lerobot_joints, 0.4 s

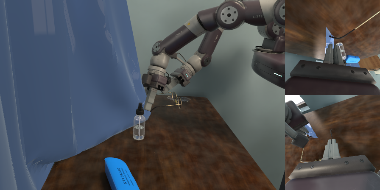R joints 4 5 95 62 146 38 27, 505 -146 95, 74 29 -60, 20 -96 -21, 1. L joints -29 68 17 44 -35 56 87, 586 14 79, 24 41 -88, -61 77 19, 6. Torso joints 701. Camera 636 869 432, -4 -94 -34, -100 2 5
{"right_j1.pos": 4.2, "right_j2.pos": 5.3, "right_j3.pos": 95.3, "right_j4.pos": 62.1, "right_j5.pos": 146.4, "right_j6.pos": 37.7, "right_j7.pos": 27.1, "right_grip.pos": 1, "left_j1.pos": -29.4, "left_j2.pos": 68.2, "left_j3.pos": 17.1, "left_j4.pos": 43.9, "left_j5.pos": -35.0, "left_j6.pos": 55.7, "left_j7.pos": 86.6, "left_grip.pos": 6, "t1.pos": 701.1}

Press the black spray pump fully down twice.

{"right_j1.pos": 7.0, "right_j2.pos": 2.8, "right_j3.pos": 94.9, "right_j4.pos": 65.1, "right_j5.pos": 143.0, "right_j6.pos": 38.3, "right_j7.pos": 28.1, "right_grip.pos": 0, "left_j1.pos": -29.0, "left_j2.pos": 69.4, "left_j3.pos": 16.6, "left_j4.pos": 43.0, "left_j5.pos": -35.0, "left_j6.pos": 55.7, "left_j7.pos": 86.2, "left_grip.pos": 0, "t1.pos": 701.1}
